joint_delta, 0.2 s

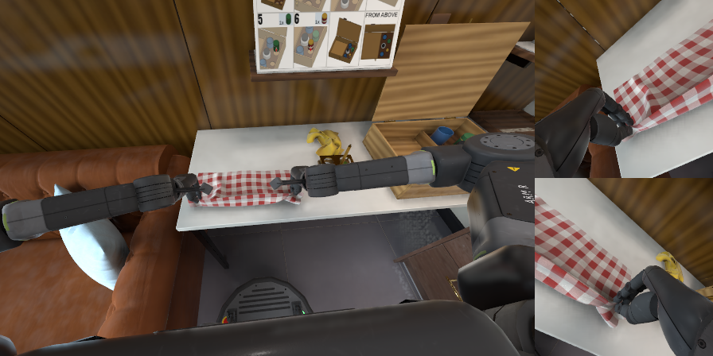R joints 84 45 -107 124 33 -74 94, 422 -138 56, 0 0 -100, 100 0 0, 0, tips 16 38 125, 25 48 125, 6 48 125, -10 43 56, -22 42 51. L joints 73 57 -95 125 32 -70 81, 424 200 56, 0 0 -100, -100 0 0, 0, tips 15 -38 125, 23 -49 125, 6 -48 125, -10 -43 56, -22 -41 51. Torso joints 300. Base. Camera 85 -7 584, 60 -6 -80, -9 -100 0

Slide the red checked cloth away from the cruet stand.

R466505479530446483536500t505539478i492481490m498483489r500500500l500500500 L463513482530444495534500t506459477i495518490m498519487r500500500l500500500 B500500500
